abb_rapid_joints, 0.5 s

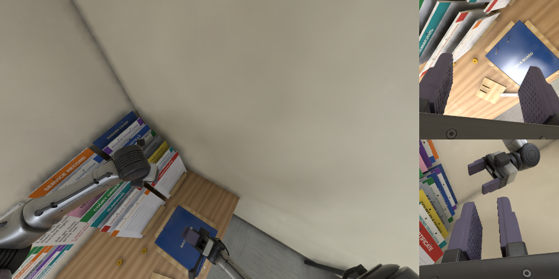R joints -23 -7 -27 84 -25 69 -80, 259 55 322, 54 46 71, -54 -46 71, 20. L joints 73 34 -80 115 65 -103 55, 479 134 478, 19 15 -97, -35 -91 -21, 70. Torso joints 627. Base. Head -21 56. Camera 227 -26 985, 53 -20 -83, -36 -93 0
T_ROB_R: MoveAbsJ [-23.1,-6.9,-26.7,84.3,-25.4,68.7,-79.6], vmax, fine, tool0;
T_ROB_R: g_MoveTo 20.0;
T_ROB_L: MoveAbsJ [73.0,34.3,-79.5,115.2,65.0,-102.9,54.7], vmax, fine, tool0;
T_ROB_L: g_MoveTo 70.0;
Set_torso [627.4];
Set_base [0.0,0.0,0.0];
Set_head [-21.1,55.7];

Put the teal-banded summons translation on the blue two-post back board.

T_ROB_R: MoveAbsJ [-23.6,-6.9,-26.8,85.9,-25.7,67.6,-79.2], vmax, fine, tool0;
T_ROB_L: MoveAbsJ [73.6,34.3,-79.3,115.4,65.8,-103.4,54.8], vmax, fine, tool0;
Set_torso [600.4];
Set_base [-0.1,-0.1,0.0];
